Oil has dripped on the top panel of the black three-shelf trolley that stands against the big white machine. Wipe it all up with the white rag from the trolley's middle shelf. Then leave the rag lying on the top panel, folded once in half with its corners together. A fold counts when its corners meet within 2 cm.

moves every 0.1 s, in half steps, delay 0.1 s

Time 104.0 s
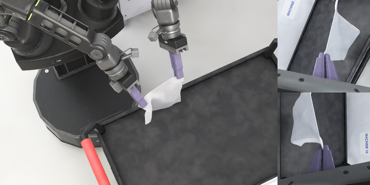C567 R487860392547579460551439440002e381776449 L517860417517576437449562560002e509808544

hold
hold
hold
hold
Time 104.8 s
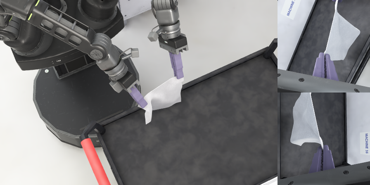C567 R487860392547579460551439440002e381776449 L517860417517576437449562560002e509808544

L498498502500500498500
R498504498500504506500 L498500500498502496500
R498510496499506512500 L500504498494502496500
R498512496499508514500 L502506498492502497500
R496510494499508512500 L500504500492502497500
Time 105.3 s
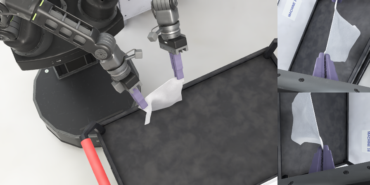C567 R487862391541581458553442438002e384777449 L518861417517574434451564559002e509808545

R496510494499508512500e526512494 L498506500494500496500
R496510496499508514500e527514490 L500506498494500494500e493498509
R498510494499508514500 L500506498492502495500
R498510496499508512500 L500504498492502497500
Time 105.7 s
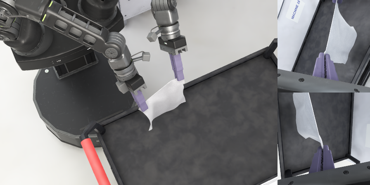C567 R487865390529585456555447435002e390780448 L518863416519569430454569556002e508809547

R498506500501504508500
R496500500
hold
hold
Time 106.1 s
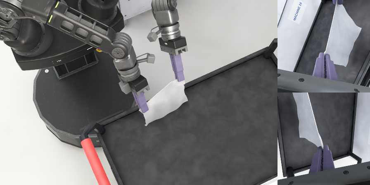C567 R487866389524586455556450434002e395782448 L518864416519567428455571554002e508810548

hold
hold
R505526490498502498500 L505526492498500498500
R514554479496502496500 L515554481496500496500
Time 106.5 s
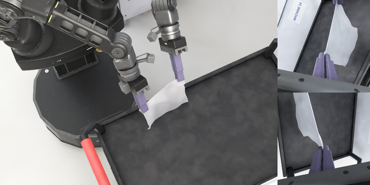C567 R487866389524586455555450434002e394781448 L519864415519567428455571554002e508810548

R522566472496500496500 L522566472494502494500
R526566468496500496500 L526564468
R529564464494500494500e550536492 L527562466496500496500
R531560460494500494500e550540492 L531558463494498494500
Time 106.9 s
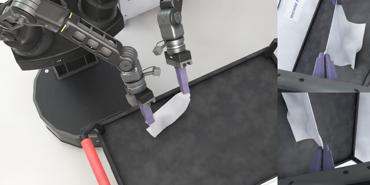C567 R493881382525584452554446435002e403787445 L524879408520564426457574552002e512810541

R533556459494500494500e547546488 L533556461494500494500
R535556457496498494500e545550485 L535556457494500494500
R537552455496498494500e542556479 L535552455494498494500
R538548451496500494500 L537550453
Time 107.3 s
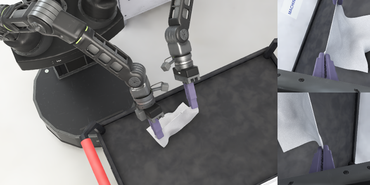C567 R501894373528581449552442437002e414797443 L532892399522560423460577549002e522825533

R540546449496500494500 L539546453496500496500
R542542449496500494500 L540542451496500496500
R544536448 L544538448498500496500e514548451
R541528453 L539528453
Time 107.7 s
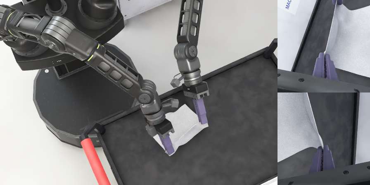C567 R510905361530579447551440439002e421812436 L541903388524558422461579547002e527838523

R509496485502500502500 L509494485502500502500
R478464524506500506500 L478464524507500508500
R461458547509500507500 L461462547511500509500
R459478547511500507500 L461480547511500507500
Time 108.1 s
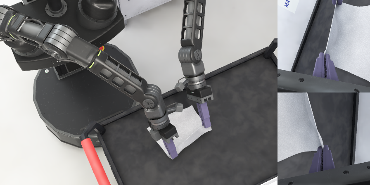C567 R511902361528581449552443437002e422818432 L542900387522561424459577549002e527835519

R474492526 L476492526e491476513
R491500509 L490498507502500502500e498498504
R498502502502500502500
R498498500
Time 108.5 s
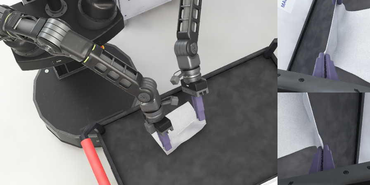C567 R507901366526584452554447435002e419811433 L538899392520564426457573552002e525827522

hold
hold
hold
R487502517498502498500 L489502515500504500500
R477508536498504496500 L482508529500506502500
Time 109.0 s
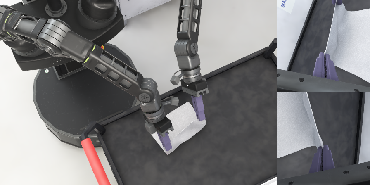C567 R507901366526584453554447435002e419811432 L538899392520564426457573552002e525827522

R473510544498506494500 L479508536500508502500
R473510540498506494500 L479510534500508502500
R475512538498504496500 L478514532502508502500
R475516538498504496500 L478516532502508502500e494498523
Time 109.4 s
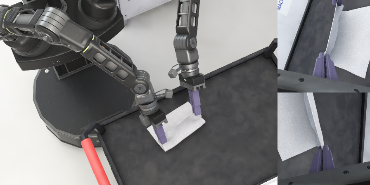C567 R502903374527582450550443434002e418804440 L534901399515565425458573555002e524825528

R475520536496504494500 L478520530500506502500e498512524
R477522534496504494500 L478524530500504502500
R480526530496502496500 L480526528
R482528523496500496500 L482528521500502502500
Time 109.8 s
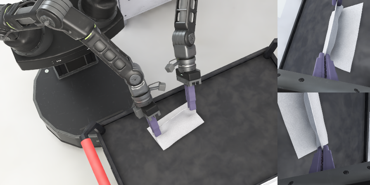C567 R497908382529580447546440435002e420800450 L530906406511565425460572557002e523826533

R485526517498500496500 L487524517502502502500
R489518513498500496500 L489518513502502502500
L493514509
R496502502500498498515 L496504504500500500515
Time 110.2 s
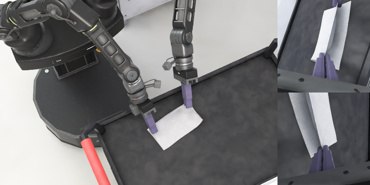C567 R494914386531578445544437436002e423802460 L527911409509566425460571558002e523830536

hold
R498498502500500500500
L498498500
hold
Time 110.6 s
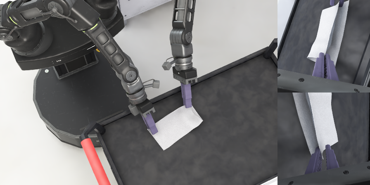C567 R494914386532577445544437436017e424803460 L527912410509566425460571558007e523831537

hold
hold
R496498500
hold
hold
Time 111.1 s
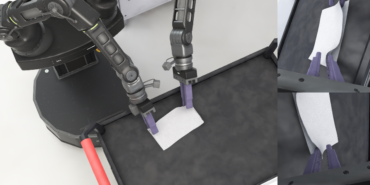C567 R494914386532578445544437436017e424802460 L527912410509566425460571558017e523831537

hold
R491482513 L497484516
R486462523 L494466531
R484442525 L491448535
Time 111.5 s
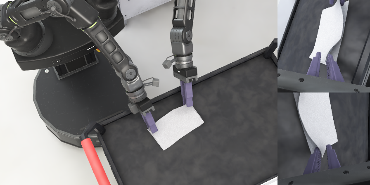C567 R493912388532577445544437436017e423801461 L527910412509566425460571558017e522829538

R484434523 L492436533
R485432519 L494434525
R489434515 L494436521
R491440511e462470497 L495442516e409370439
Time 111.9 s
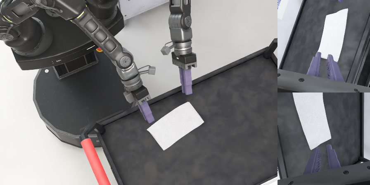C567 R490897393532577445544437436017e413791462 L526896419509566425460571558017e511808540

R491446511 L495450514e404386427
R491452511 L497454512e400406419
R493456511 L495460514
R493458509 L493466513502502500500
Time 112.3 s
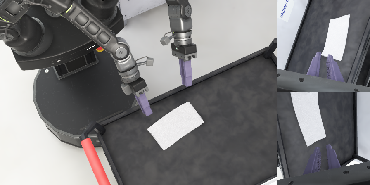C567 R489886395532577445544437436017e405784461 L526885422509566425459571557017e490782524

R492460507 L493466511
R494470506 L497466508
R498482506 L498480506498500500500
hold
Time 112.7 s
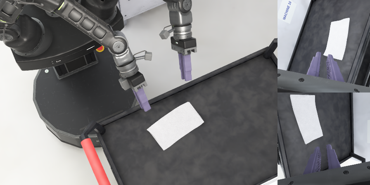C567 R488878396532578445544437436017e400781460 L525879424509567426460571558017e468773503

hold
R496500500
hold
hold
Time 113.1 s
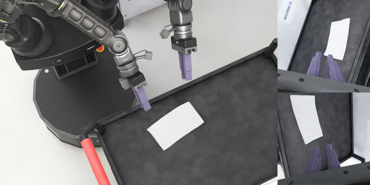C567 R488878396532578445544437436017e399781460 L525879424509566426460571558017e468773503

hold
hold
hold
hold
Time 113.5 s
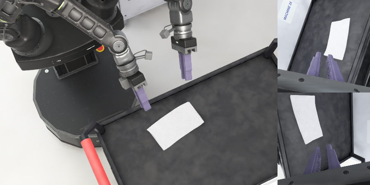C567 R488878396532578445544437436017e399781460 L525879424509566426460571558017e468773503

hold
hold
hold
hold
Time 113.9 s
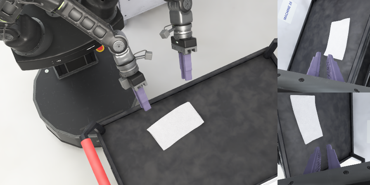C567 R488878396532578445544437436017e399781460 L525879424509566426460571558017e468773503

done
